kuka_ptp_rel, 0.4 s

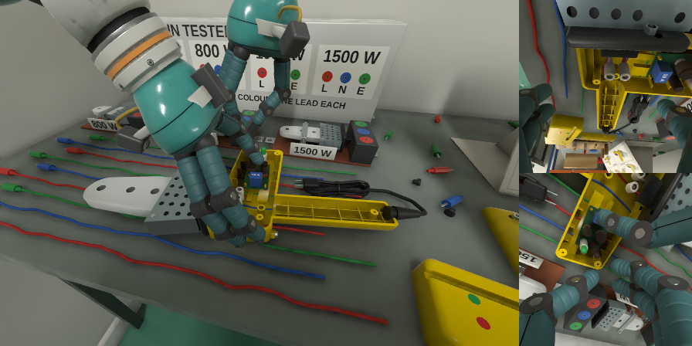R joints 103 22 -90 74 -76 64 123, 471 103 116, 0 20 -98, -60 78 16, 13, tips 0 -15 146, 12 14 147, -12 14 147. L joints 60 61 -64 127 -108 56 85, 360 71 76, 11 -50 -86, 99 16 3, 109, tips 0 64 146, 12 -62 147, -12 -63 147. Torso joints 481. Base. Head 14 40. Camera 191 20 246, 75 18 -64, 23 -97 0

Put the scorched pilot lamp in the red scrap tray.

R: PTP_REL {A1 -1.68, A2 -1.38, A3 -0.99, A4 -1.31, A5 -1.12, A6 -1.49, A7 -0.28}
R: GRIP(12.5)
L: PTP_REL {A1 -0.03, A2 0.00, A3 -0.01, A4 -0.04, A5 0.02, A6 -0.03, A7 -0.05}
